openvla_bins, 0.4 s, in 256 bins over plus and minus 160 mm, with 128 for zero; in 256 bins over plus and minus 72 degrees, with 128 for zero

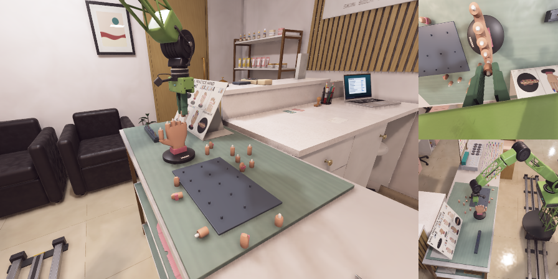R -101 -95 728, 2 93 37, -59 -29 75, 17. Base. Camera 362, -3 -93 -37

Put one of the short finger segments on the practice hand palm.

128 135 131 128 128 128 0 128 128 128
